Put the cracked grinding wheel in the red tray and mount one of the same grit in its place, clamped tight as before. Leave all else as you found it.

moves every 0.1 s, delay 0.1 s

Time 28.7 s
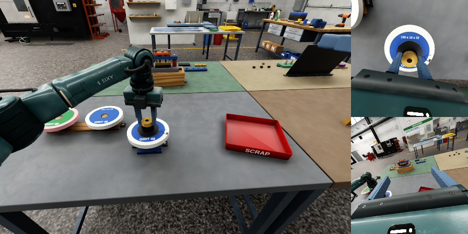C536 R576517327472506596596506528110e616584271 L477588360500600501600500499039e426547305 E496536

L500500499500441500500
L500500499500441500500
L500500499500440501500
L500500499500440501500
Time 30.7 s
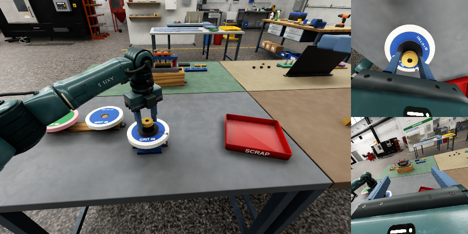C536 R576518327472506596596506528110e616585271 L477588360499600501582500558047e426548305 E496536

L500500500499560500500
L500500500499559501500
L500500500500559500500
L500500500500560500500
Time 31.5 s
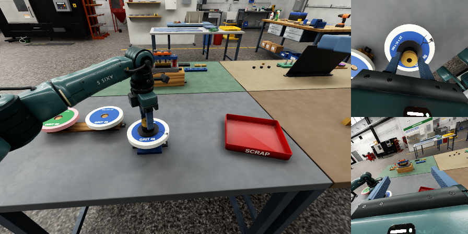C536 R576518327472506596596506528110e616585271 L477588360499600501538501408047e426546305 E496536

L500500500500560500500
L500500500500560500500
L500500500499559500500
L500500500499559500500
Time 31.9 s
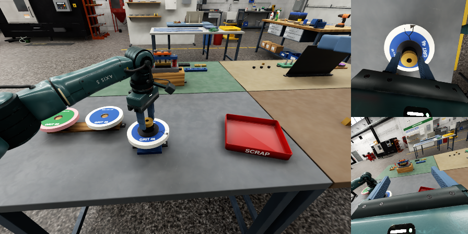C536 R576518327472506596596506528110e616585271 L477588360499600501451500413047e426545305 E496536

L500500500500560500500
L500500500500559500500
L500500500500559500500
L500500500500551500500
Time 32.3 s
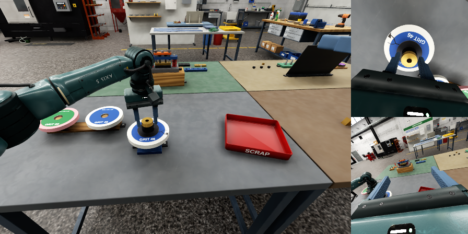C536 R576518327472506596596506528110e616585271 L477588360499600501401499483047e426544305 E496536

L500500500500541500500
L500500500500523500500
hold
hold
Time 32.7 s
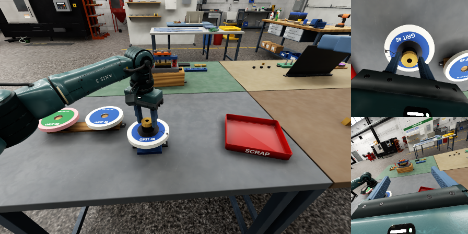C536 R576518327472506596596506528110e616585271 L477588360500600501409499541047e425544305 E496536

L500500500500484500460
L500500500500466500460e501504501
L500500500500453500460
L500499500500445500490
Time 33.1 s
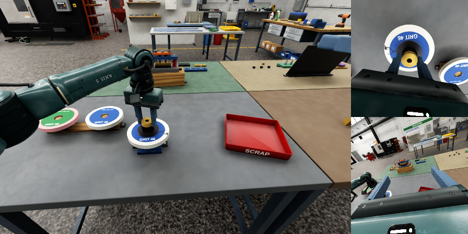C536 R576518327472506596596506528110e616585271 L477588360499600501402499519040e426544305 E496536

L500499500500441500490
L500499500500440500490
L499499500500440500500
L499499500500441500500
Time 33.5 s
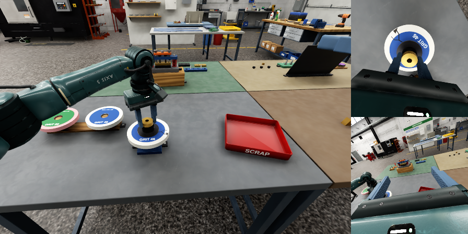C536 R576518327472506596596506528110e616585271 L477588360499600501422500438039e426545305 E496536

L499499500501440500500
L499499500501440500500
L499499500501440500500
L499499500501440500500
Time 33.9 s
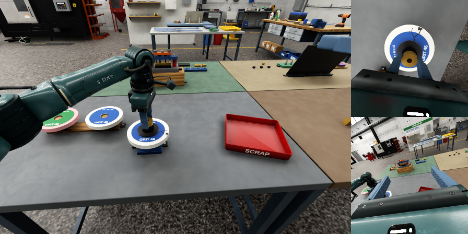C536 R576518327472506596596506528110e616585271 L477588360499600500499500400039e426545305 E496536

L499499499501441500500
L499498499501441500500
L499498499501440501500
L499498499500440501500
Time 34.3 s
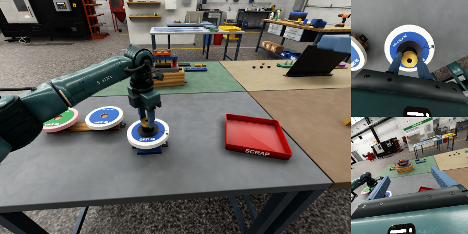C536 R576518327472506596596506528110e616585271 L477588360500600501577500437039e426546305 E496536

L499498499500440501500e502505500
L499498499500441501500
L499498499500441501500
L500499499501440500500
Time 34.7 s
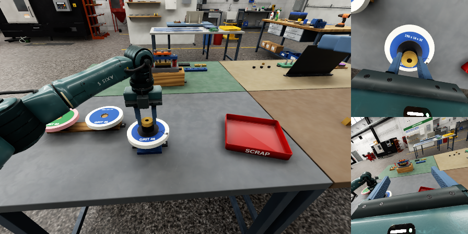C536 R576518327472506596596506528110e616585271 L477588360500600501598500521039e427548305 E496536

L500499499501440500500
L500499499500440500500
L500499499500441500500
L500499500500442500500
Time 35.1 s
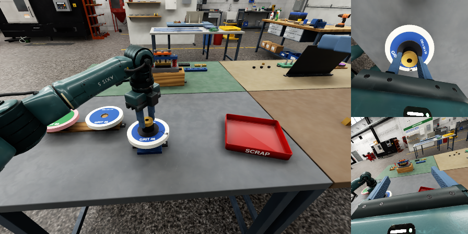C536 R576518327472506596596506528110e616585271 L477587360499600501544499590039e427549305 E496536

L500499500500449500500
L500499500500460500500
L500500500500476500500
hold
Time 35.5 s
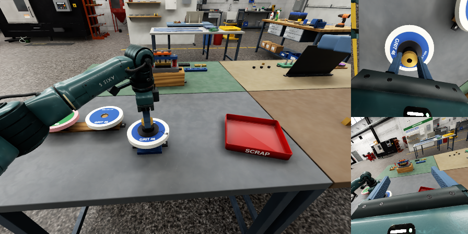C536 R576518327472506596596506528110e616585271 L477587360499600501471499596039e427550305 E496536

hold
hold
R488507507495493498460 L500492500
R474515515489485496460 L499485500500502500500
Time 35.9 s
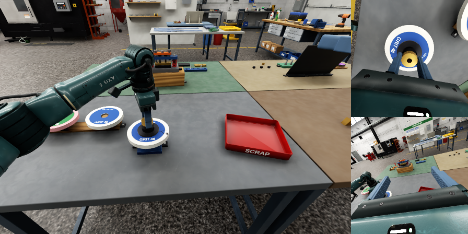C536 R576518327472506596596506528110e616585271 L477587360499600501464499593039e428550305 E496536

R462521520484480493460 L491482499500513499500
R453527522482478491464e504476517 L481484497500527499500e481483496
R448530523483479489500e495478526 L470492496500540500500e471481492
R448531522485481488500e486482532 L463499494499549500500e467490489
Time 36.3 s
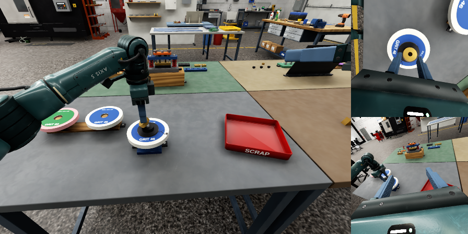C536 R561526336449530581585506552080e618577276 L473581359499600501484499599040e424545305 E496536

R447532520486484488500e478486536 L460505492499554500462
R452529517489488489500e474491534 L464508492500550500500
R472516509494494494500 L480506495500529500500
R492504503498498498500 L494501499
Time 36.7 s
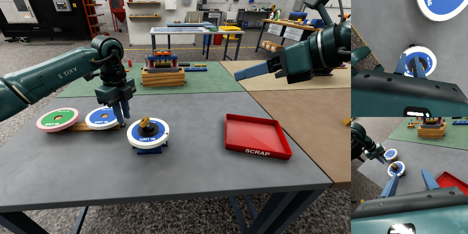C536 R539540344440554559572505569062e610571290 L457582356500600501555499584014e410543299 E496536

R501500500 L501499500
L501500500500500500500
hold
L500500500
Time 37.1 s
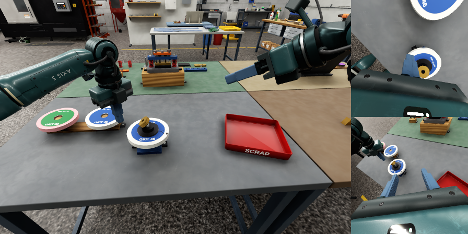C536 R537541345440556557571505571062e608570292 L456582356500600501561500579000e408544299 E496536

hold
L503499501500497496540
L508496502499492488540
L512495504498487481540
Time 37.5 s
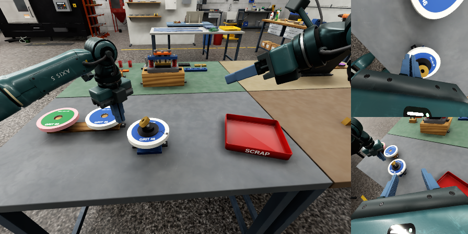C536 R537541345440556557571505571062e608571292 L457582356505600501559497581008e408544299 E496536

L516496505496483476540
L518497506494481473537
L519498506492481472500
L518499505492484475500
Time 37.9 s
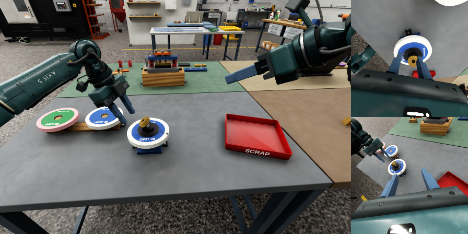C536 R537541345440556557571505571062e608571292 L464580358541591499533486594044e405550296 E496536

L515501504493489481500
L511502503495493487500
L506502501497496493500
L502501500
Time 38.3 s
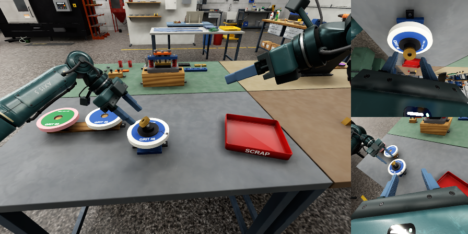C536 R537541345440556557571505571062e608571292 L470581360563578499514489598058e403557295 E496536

hold
hold
hold
L504504500
L508509500
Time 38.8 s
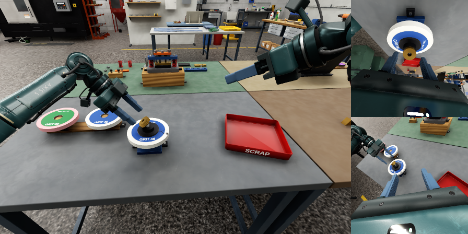C536 R537541345440556557571505571062e608571292 L470581360563577499514490599058e403558294 E496536

L510512500
L509511500
L508510500
L508510500
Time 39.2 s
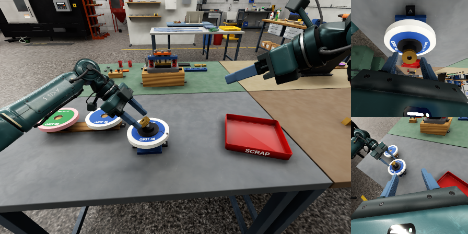C536 R537541345440556557571505571062e608571292 L474586360563577499514490599058e405560295 E496536

L505506500
hold
hold
L500500500500500500460
L500500500500500500460
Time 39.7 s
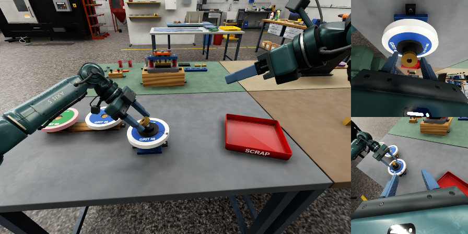C536 R537541345440556557571505571062e608571292 L476588360563577499514490599058e406561295 E496536

L500500500500500500460
L500500500500500500460
L500500500500500500460
hold
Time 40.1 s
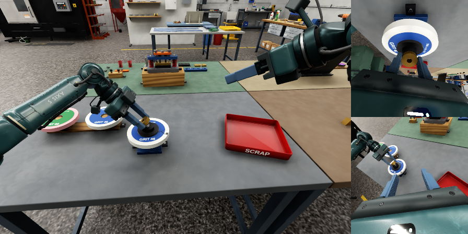C536 R537541345440556557571505571062e608571292 L476588360563577499514490599039e406561295 E496536

R498501500 L500499500
R489507502498500499500 L498494500
R478514505496500497500 L495488500501501500500
R466521508495501495500 L489483499503504502500
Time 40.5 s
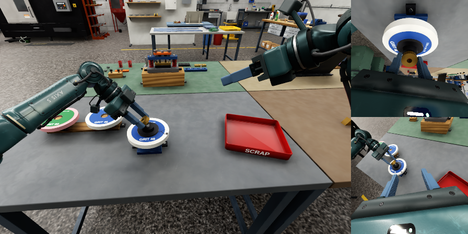C536 R533543345440558555571505571062e607571293 L475586360563577499514490598039e405561295 E496536

R457526509494501494500 L482482498507509505500
R453528510494501494500 L471487495514520510500
R452529511494502494500 L461493492520531515500
R451530511495502493500 L458500490521537517500
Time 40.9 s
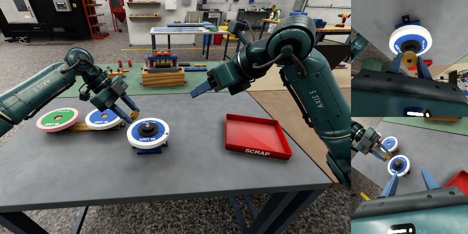C536 R515554349446568551572505569062e595570301 L465580358554584499537477590039e403556295 E496536

R452530511495502493500 L459506489519538518500
R453531511495502494500e457503513 L461512489516540518500
R454530511496502494500 L463518490513541518500
R457532511497502494500 L464527490510542518500
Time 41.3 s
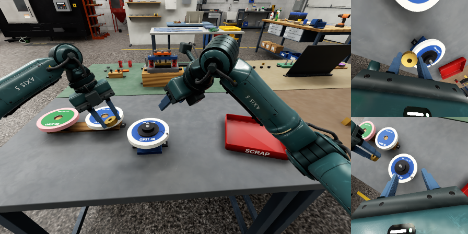C536 R493568354455576546574503567062e577571309 L448584354528596499585475546039e397552291 E496536

R462531511498502495500 L465536490507542517500
R473525509499501497500 L472545491504536514500
R484518506499501499500 L480549493502527511500
R494510503 L489541496501515507500
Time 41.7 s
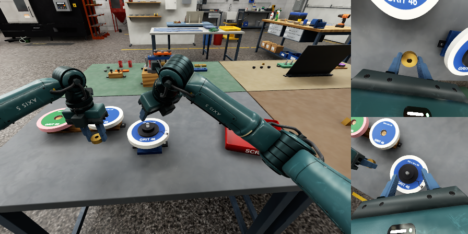C536 R478580358462581545576500565062e562572311 L433604349503600499599497486039e392556286 E496536

R499504501 L496530499501507503500
R500500500500500500500 L500521500
R500500500 L501514500
L500507500
